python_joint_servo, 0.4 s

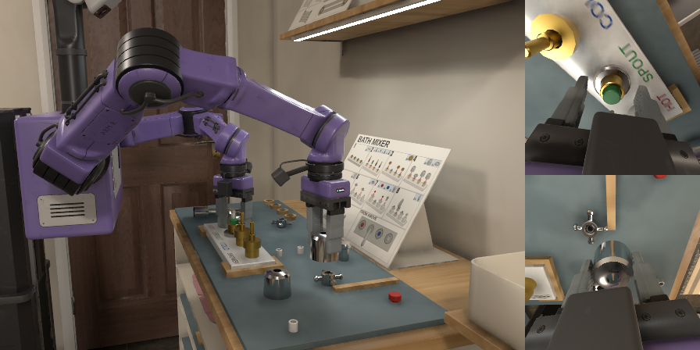R joints 143 45 25 95 -32 -81 32, 525 -339 115, 1 0 -100, 25 -97 1, 51. L joints 99 24 82 109 -53 -100 -21, 409 10 66, 0 0 -100, -70 72 0, 65. Torso joints 719. Base. Camera 226 -1140 395, 22 96 -17, 98 -22 -1
right.servo_j([2.487, 0.781, 0.444, 1.664, -0.565, -1.419, 0.565])
right.gripper.move(0.051)
left.servo_j([1.721, 0.419, 1.427, 1.899, -0.930, -1.744, -0.369])
left.gripper.move(0.065)
torso.move(0.719)
base.move(0.000, 0.000, 0.000)

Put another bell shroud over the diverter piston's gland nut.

right.servo_j([2.665, 0.641, 0.528, 1.960, -0.451, -1.389, 0.854])
right.gripper.move(0.041)
left.servo_j([1.842, 0.517, 1.511, 1.806, -0.696, -1.937, -0.559])
left.gripper.move(0.041)
